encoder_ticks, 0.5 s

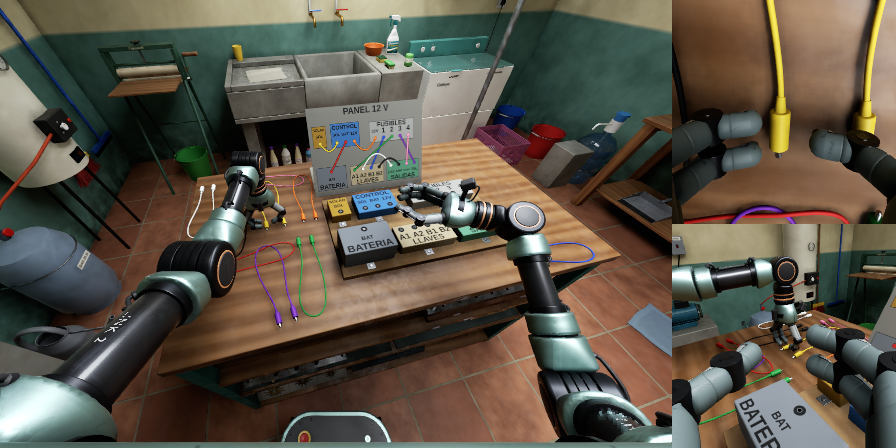R joints 15 28 99 108 -70 26, 550 -156 232, 31 95 -4, 95 -31 0, 31, tips 0 -24 145, 12 23 146, -12 23 146. L joints 56 -1 38 -1 -94 108, 675 228 12, 1 0 -100, 29 -96 0, 29, tips 0 25 129, 12 -21 131, -12 -21 131. Torso joints 707. Base. Head 0 48. Camera 133 -1 617, 67 0 -74, 0 -100 0
2221,2365,3177,3276,1253,2340,31,0,-24,145,12,23,146,-12,23,146,2690,2038,2479,2040,981,3272,29,0,25,129,12,-21,131,-12,-21,131,707,0,0,2048,2048,2593

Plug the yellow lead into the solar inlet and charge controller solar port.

2221,2365,3177,3276,1253,2340,31,0,-25,145,12,24,146,-12,24,146,2690,2039,2453,2041,1006,3270,26,0,22,130,12,-21,131,-12,-21,131,707,0,0,2048,2048,2593
